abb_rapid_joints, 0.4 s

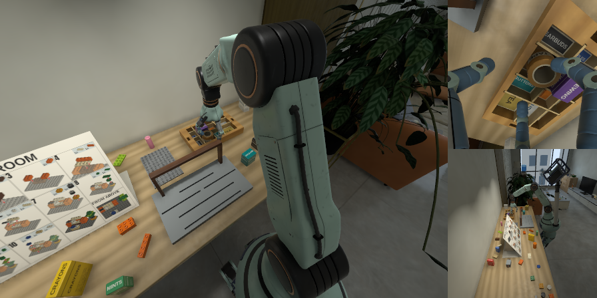R joints 13 22 92 2 58 -13, 496 -115 1037, 0 -1 -100, 100 -1 0, 80, tips 0 -48 147, 42 24 147, -41 24 146. Torso joints 281. Base. Head -36 49. Camera 36 164 1529, 53 -39 -75, -59 -80 0
MoveAbsJ [13.0,21.8,92.0,1.6,58.5,-13.0], vmax, fine, tool0;
g_MoveTo 79.5;
Set_thumb [0.0,-47.6,146.5];
Set_index [41.9,24.5,146.7];
Set_middle [-40.7,23.7,146.3];
Set_torso [281.3];
Set_base [0.0,0.0,0.0];
Set_head [-36.5,48.7];

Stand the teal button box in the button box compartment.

MoveAbsJ [20.7,12.1,109.2,3.5,51.9,-26.0], vmax, fine, tool0;
g_MoveTo 80.0;
Set_thumb [0.0,-48.1,146.5];
Set_index [41.7,24.2,146.8];
Set_middle [-41.1,23.9,146.3];
Set_head [-36.4,48.7];
